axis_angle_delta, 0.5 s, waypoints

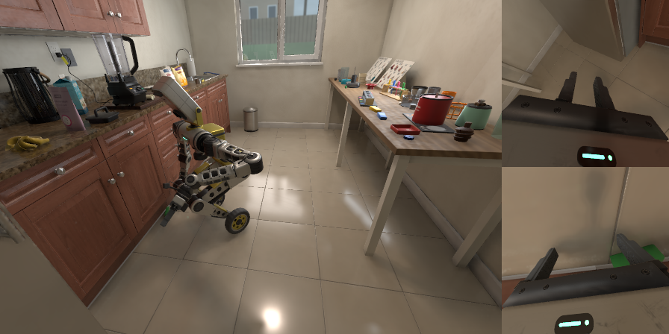R 157 -411 24, 23 -21 -95, 68 73 0, 110. L 429 445 620, 82 21 -53, -21 -75 -63, 32. Base. Camera 525 1193 1247, -52 -69 -50, -78 62 -4

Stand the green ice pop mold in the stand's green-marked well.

right position: 0.1 0.1 0.0
left position: -0.1 0.1 0.0
base: 0.0 0.0 10.7
